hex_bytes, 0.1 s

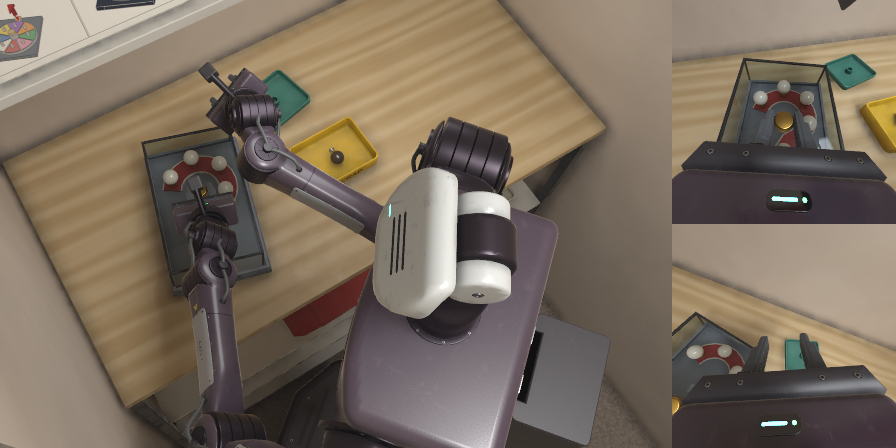R -160 1186 778, -33 67 66, 62 -37 69, 44. L -208 1284 614, -24 60 76, 96 4 26, 27. Base. Camera 1406, 4 92 39, 100 -4 0

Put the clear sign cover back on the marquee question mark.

80080080080080080098E7F180B814800800800FFF800800800
